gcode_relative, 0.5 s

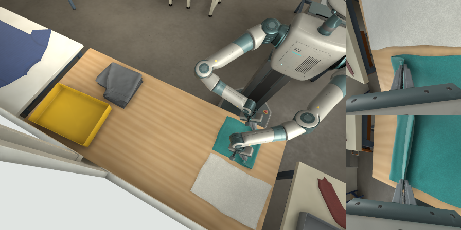R 460 -6 836, -3 52 -85, 3 -85 -52, 6. L 686 10 835, -2 52 -85, 4 -85 -52, 5. Base. Camera 1076 -322 1986, -34 -17 -92, -49 87 1

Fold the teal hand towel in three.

T1 G91 G1 X-0.1 Y-0.4 Z-1.8 A0.3 B-0.1 C0.2 S7.2
T2 G91 G1 X0.0 Y-0.1 Z-0.5 A0.0 B0.0 C0.0 S0.0
